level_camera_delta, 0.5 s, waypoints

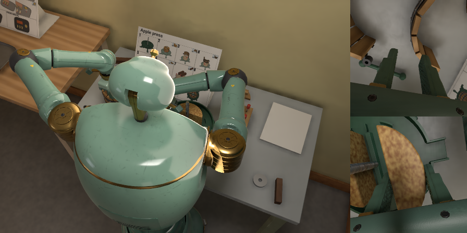R -25 1096 679, 32 94 -13, -39 1 -92, 45. L -298 1098 849, -1 100 0, 41 1 91, 33. Base. Camera 2015, -2 84 55, 100 2 0

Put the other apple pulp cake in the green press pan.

R520507513501501500497 L500500500 B500500500
